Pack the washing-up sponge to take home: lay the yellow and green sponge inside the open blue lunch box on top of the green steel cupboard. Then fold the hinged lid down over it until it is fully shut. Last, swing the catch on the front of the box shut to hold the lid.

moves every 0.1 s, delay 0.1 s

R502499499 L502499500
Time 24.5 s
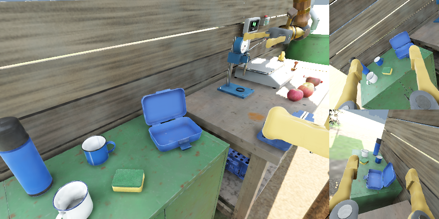C532 R582534430407507465465496594100e613464426 L536529294459514590589526537100e582497175

R496502497500500499500 L503498501
R486506492500501496500
R472512484501503493500
R459517477501504490500
R451521472502505488500
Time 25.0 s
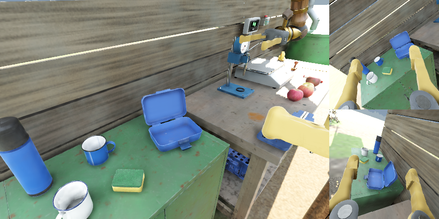C532 R576537427406512467467498594100e611463424 L536529294459514590589526536100e582497175

R448523470501505487500e462486472
R447524469501505486500e460488470
R447526468501505486500e458491470
R447527467502506485500
R448528466502506485500
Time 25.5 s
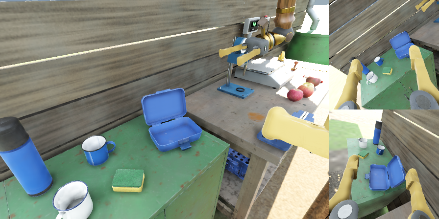C532 R552547413408530474474501596100e598458414 L536529294459514590589526536100e582497175

R449528465501506486500
R450529465501505486492e453505462
R451530464501505486500e450508457
R452531464501505486500e449511451
R452531463501506486500e451515448
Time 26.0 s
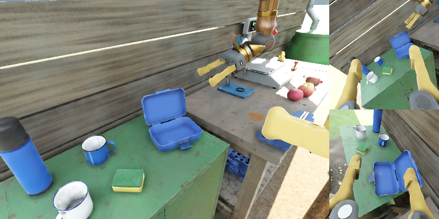C532 R529560398415549483482503598092e583457400 L536529294459514590589526536100e582497175

R453532462501506487500
R454533461501505487500
R454534461501505487500
R455535460501505487500
R456535460501505487500e467534444
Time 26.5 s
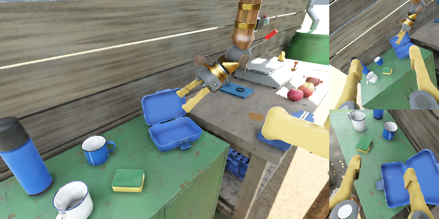C532 R509574382425566490491504599092e567462379 L536529294459514590589526536100e582497175

R458536458501505487500e469539439
R459537458501505488500e473544444
R460538456501505488500e476548455
R462539457501505488500e479551467
R464538457501505488500e481552480
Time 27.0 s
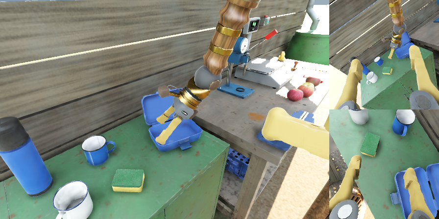C532 R490591364439579497499503600092e557475353 L536529294459514590589526536100e582497175

R468537458501504489500e481555495
R474532463501503491500
R481524472501503493500
R489515482501502496500
R496507490
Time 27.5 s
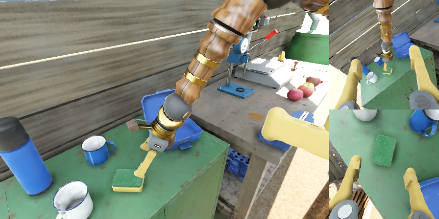C532 R478605349452588502505501600092e551492345 L536529294459514590589526536100e582497175

hold
R503500496500499500500
hold
hold
R500508498 L503499501
